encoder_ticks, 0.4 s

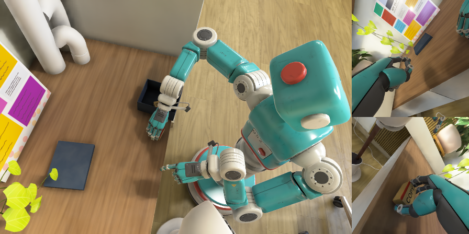R joints 27 85 -23 125 83 -37 -3, 356 -197 22, 14 11 -98, 76 62 18, 41, tips 10 5 82, 14 56 83, 3 56 83, -9 51 80, -19 52 72. L joints 56 -2 -36 124 9 -105 22, 390 -36 106, 28 -13 -95, -86 41 -31, 0, tips 22 -52 62, 19 -73 80, 4 -26 42, -6 -25 39, -15 -25 36. Torso joints 101. Camera 537 60 725, -33 -35 -88, -87 48 13
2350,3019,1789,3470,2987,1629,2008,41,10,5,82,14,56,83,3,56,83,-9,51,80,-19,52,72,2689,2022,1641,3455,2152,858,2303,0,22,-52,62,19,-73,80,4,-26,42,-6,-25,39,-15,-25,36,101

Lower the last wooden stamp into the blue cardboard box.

2421,3151,1839,3504,3132,1605,2046,26,11,20,80,13,46,82,3,50,82,-8,50,80,-18,51,72,2688,2022,1641,3455,2152,858,2302,0,22,-52,62,19,-73,80,3,-27,42,-6,-25,39,-15,-25,36,101
